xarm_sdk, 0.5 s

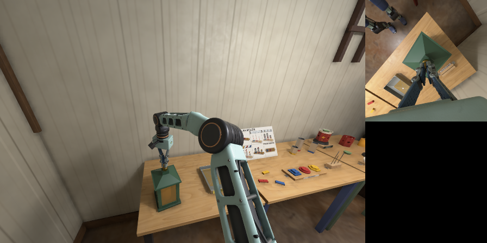R 580 241 289, 0 0 -100, 31 95 0, 5. Base. Camera 13 136 783, 93 0 -37, 0 -100 0
arm.set_servo_cartesian([579.6, 241.2, 289.0, 179.8, -0.2, 162.2])
arm.set_gripper_position(32)
base.move(0.0, 0.0, 0.0)

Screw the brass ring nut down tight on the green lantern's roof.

arm.set_servo_cartesian([580.4, 239.4, 288.9, 180.0, 0.1, 98.9])
arm.set_gripper_position(0)
base.move(0.1, 0.0, 0.0)
